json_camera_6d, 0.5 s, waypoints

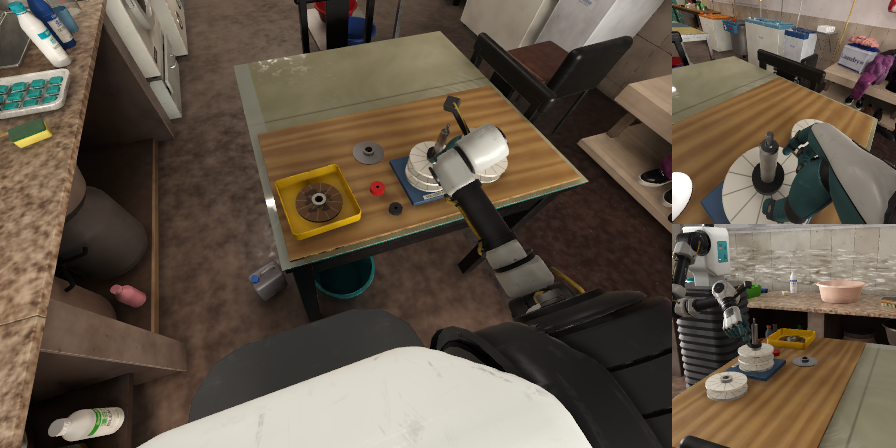R 285 -188 744, -31 11 94, 78 -53 32, 43, tips 15 7 124, 16 85 126, 6 44 65, -10 42 58, -22 41 52. Base. Camera 670, 1 -51 -86
{"arm": {"position": [0.285, -0.188, 0.744], "rotation": [-0.538, -0.839, -0.082, 0.784, -0.533, 0.318], "gripper": 0.043, "thumb": [0.015, 0.007, 0.124], "index": [0.016, 0.085, 0.126], "middle": [0.006, 0.044, 0.065], "ring": [-0.010, 0.042, 0.058], "little": [-0.022, 0.041, 0.052]}, "base": [0.000, 0.000, 0.000]}

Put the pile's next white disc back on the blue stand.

{"arm": {"position": [0.384, -0.200, 0.761], "rotation": [-0.533, -0.842, -0.081, 0.788, -0.529, 0.315], "gripper": 0.052, "thumb": [0.015, 0.001, 0.124], "index": [0.015, 0.092, 0.126], "middle": [0.006, 0.044, 0.073], "ring": [-0.010, 0.040, 0.065], "little": [-0.022, 0.040, 0.058]}, "base": [0.000, 0.000, 0.000]}
